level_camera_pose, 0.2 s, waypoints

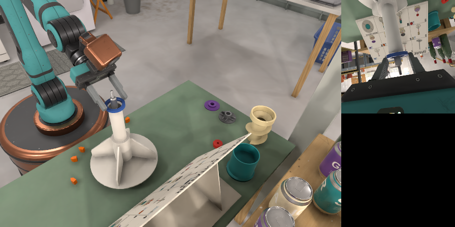R -146 430 493, 58 55 -60, 72 0 69, 54. Base. Camera 724, 1 69 72, 100 -2 0
R463608373558555440572500569054 B500500500

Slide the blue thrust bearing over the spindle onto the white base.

R463622374564538433572500569052
